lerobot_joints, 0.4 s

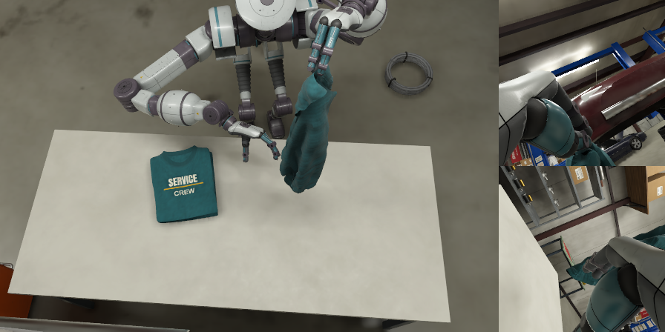R joints 111 64 -62 129 60 -36 -1, 725 -112 1051, 71 19 -68, 23 85 48, 119, tips 21 -14 152, 30 130 154, 6 130 155. L joints 168 10 -55 34 84 -48 -2, 858 8 1781, 72 -50 -47, -39 27 -88, 0, tips 22 -50 154, 30 -62 155, 4 -62 155. Torso joints 277. Base. Camera 1487 -219 2638, -42 3 -91, 15 99 -3
{"right_j1.pos": 111.2, "right_j2.pos": 64.1, "right_j3.pos": -61.9, "right_j4.pos": 128.5, "right_j5.pos": 59.6, "right_j6.pos": -35.9, "right_j7.pos": -1.0, "right_grip.pos": 100, "right_thumb_x.pos": 21.3, "right_thumb_y.pos": -13.6, "right_thumb_z.pos": 151.9, "right_index_x.pos": 29.9, "right_index_y.pos": 129.6, "right_index_z.pos": 153.6, "right_middle_x.pos": 5.8, "right_middle_y.pos": 130.3, "right_middle_z.pos": 154.5, "left_j1.pos": 168.1, "left_j2.pos": 10.5, "left_j3.pos": -54.6, "left_j4.pos": 33.8, "left_j5.pos": 84.3, "left_j6.pos": -48.4, "left_j7.pos": -1.5, "left_grip.pos": 0, "left_thumb_x.pos": 21.7, "left_thumb_y.pos": -50.2, "left_thumb_z.pos": 153.5, "left_index_x.pos": 29.7, "left_index_y.pos": -61.8, "left_index_z.pos": 154.7, "left_middle_x.pos": 4.3, "left_middle_y.pos": -61.5, "left_middle_z.pos": 155.3, "t1.pos": 277.2, "forward.pos": 0.0, "left.pos": 0.0, "turn_left.pos": 0.0}

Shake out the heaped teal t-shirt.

{"right_j1.pos": 119.3, "right_j2.pos": 58.1, "right_j3.pos": -70.7, "right_j4.pos": 128.2, "right_j5.pos": 52.3, "right_j6.pos": -35.2, "right_j7.pos": -8.3, "right_grip.pos": 100, "right_thumb_x.pos": 21.2, "right_thumb_y.pos": -13.5, "right_thumb_z.pos": 151.9, "right_index_x.pos": 30.0, "right_index_y.pos": 129.5, "right_index_z.pos": 153.6, "right_middle_x.pos": 5.7, "right_middle_y.pos": 130.2, "right_middle_z.pos": 154.5, "left_j1.pos": 167.9, "left_j2.pos": 10.7, "left_j3.pos": -54.6, "left_j4.pos": 34.3, "left_j5.pos": 84.2, "left_j6.pos": -48.4, "left_j7.pos": -1.3, "left_grip.pos": 0, "left_thumb_x.pos": 25.8, "left_thumb_y.pos": -83.5, "left_thumb_z.pos": 138.4, "left_index_x.pos": 27.8, "left_index_y.pos": -39.8, "left_index_z.pos": 144.0, "left_middle_x.pos": 6.7, "left_middle_y.pos": -49.7, "left_middle_z.pos": 148.3, "t1.pos": 277.8, "forward.pos": 0.0, "left.pos": 0.0, "turn_left.pos": 0.0}
